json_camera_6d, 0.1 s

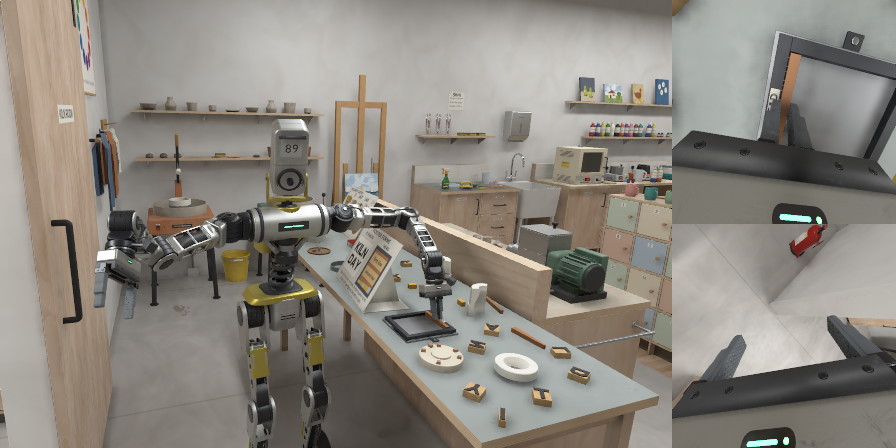R -495 188 1039, 8 91 -40, -10 -39 -92, 110. L 370 337 1695, 7 100 -1, -94 6 -34, 11. Base. Camera 745, 2 -97 -23
{"right": {"position": [-0.495, 0.188, 1.039], "rotation": [0.991, -0.118, -0.062, -0.104, -0.388, -0.916], "gripper": 0.110}, "left": {"position": [0.370, 0.337, 1.695], "rotation": [0.337, -0.037, -0.941, -0.939, 0.063, -0.339], "gripper": 0.011}, "base": [0.000, 0.000, 0.000]}

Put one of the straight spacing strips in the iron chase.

{"right": {"position": [-0.495, 0.188, 1.039], "rotation": [0.991, -0.118, -0.062, -0.104, -0.388, -0.916], "gripper": 0.110}, "left": {"position": [0.370, 0.337, 1.695], "rotation": [0.337, -0.036, -0.941, -0.939, 0.063, -0.339], "gripper": 0.026}, "base": [0.000, 0.000, 0.000]}
